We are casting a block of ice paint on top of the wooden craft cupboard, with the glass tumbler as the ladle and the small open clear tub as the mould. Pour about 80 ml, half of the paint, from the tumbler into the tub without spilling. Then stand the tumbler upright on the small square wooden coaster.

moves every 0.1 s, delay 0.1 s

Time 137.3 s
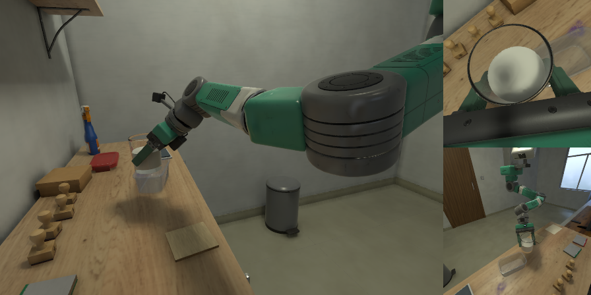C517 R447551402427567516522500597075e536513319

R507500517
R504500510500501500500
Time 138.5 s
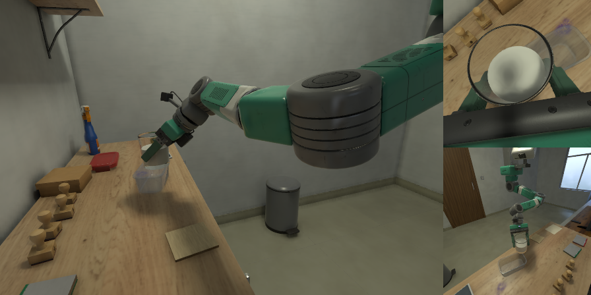C517 R449551409429568515524503597075e533512324

R500498500485500492500
R500499500483500491500e485476525
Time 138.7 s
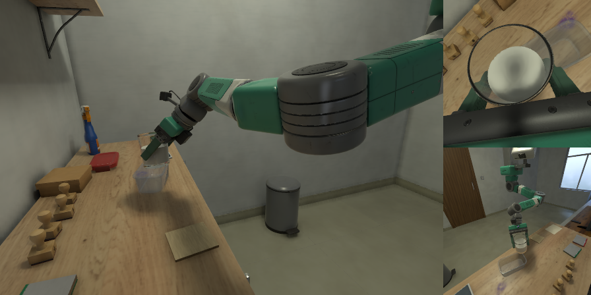C517 R449551409431571511524509597075e530509328

R500499500483500491500
R500499500483500492500
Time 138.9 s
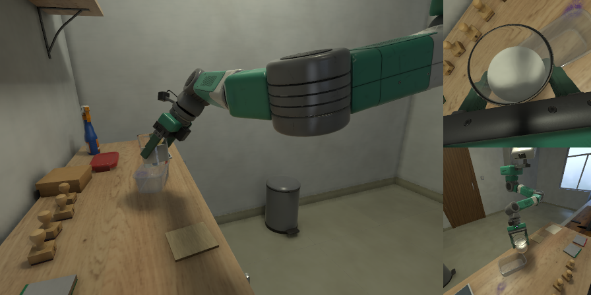C517 R449552409437577499526522594075e527504333

R501500498483500492500
R501500498483500492500
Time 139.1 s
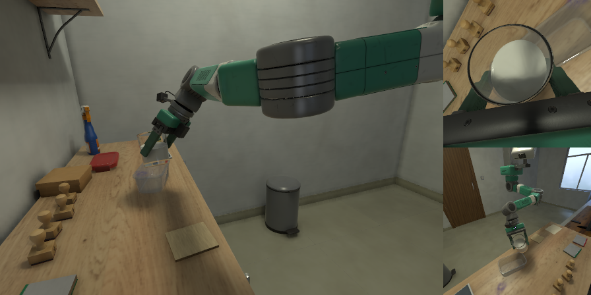C517 R449552408441580490527531591075e525501338

R501500498483500492500e492486530
R501501498483499491500
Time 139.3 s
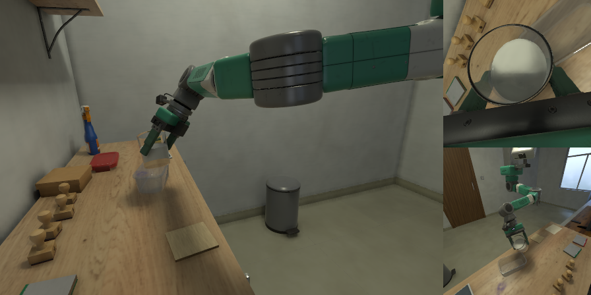C517 R449552408446582480529541586075e523498344

R501502498483499492500
R501502499484500492500
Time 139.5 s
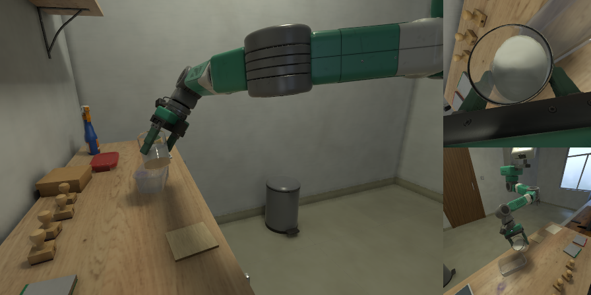C517 R450552408450582472531547582075e522496351

R501501499485500493500
R500500499486500493500
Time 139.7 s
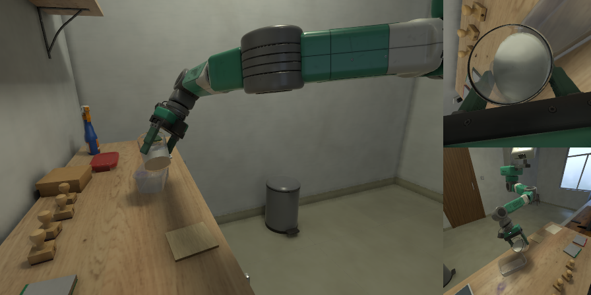C517 R450553407455581462534555576075e521495358

R500500500487500494500
R500500500489500494500
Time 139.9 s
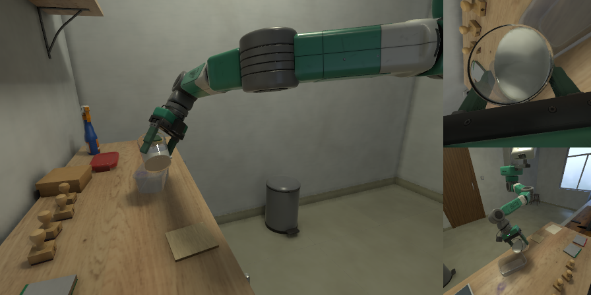C517 R450553407459578453537561570075e521495364

R500499500490500495500
R500499500491500496500
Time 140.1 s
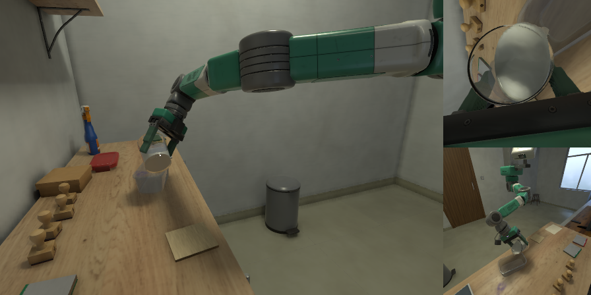C517 R450554407463576446540565564075e521495370

R500499501493500497500
R499499502494500498500
